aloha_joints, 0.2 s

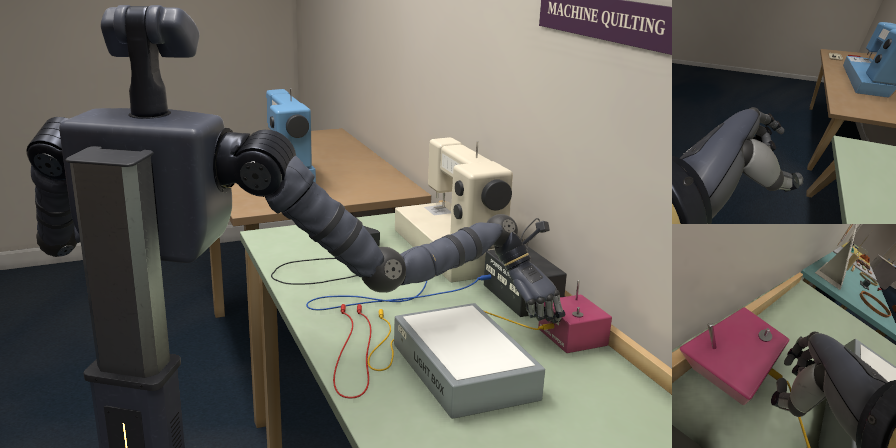R joints 12 41 36 62 -14 -88 95, 311 -787 60, 15 -16 -98, -74 -67 0, 12, tips 17 28 106, 17 66 108, 7 43 74, -10 40 64, -21 39 59. L joints 24 27 -38 125 -8 -101 110, 535 167 193, 53 -31 -79, -50 -87 0, 48, tips 15 -4 124, 15 -89 125, 6 -43 74, -10 -40 66, -21 -39 60. Torso joints 795. Base. Camera -1309 -734 894, 90 24 -36, 25 -97 -1
[0.427, 0.467, -0.672, 2.182, -0.139, -1.759, 1.926, 0.50, 0.015, -0.004, 0.124, 0.015, -0.089, 0.125, 0.006, -0.043, 0.074, -0.010, -0.040, 0.066, -0.021, -0.039, 0.060, 0.211, 0.715, 0.629, 1.086, -0.247, -1.538, 1.661, 0.12, 0.017, 0.028, 0.106, 0.017, 0.066, 0.108, 0.007, 0.043, 0.074, -0.010, 0.040, 0.064, -0.021, 0.039, 0.059, 0.795, 0.000, 0.000, 0.000]

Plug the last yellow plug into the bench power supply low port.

[0.424, 0.469, -0.672, 2.182, -0.140, -1.756, 1.928, 0.50, 0.015, -0.003, 0.124, 0.015, -0.090, 0.125, 0.007, -0.043, 0.073, -0.010, -0.040, 0.065, -0.021, -0.039, 0.060, 0.097, 0.680, 0.645, 1.318, -0.196, -1.608, 1.600, 0.12, 0.017, 0.028, 0.107, 0.017, 0.067, 0.108, 0.007, 0.044, 0.073, -0.010, 0.040, 0.065, -0.021, 0.039, 0.059, 0.796, 0.000, 0.000, 0.000]
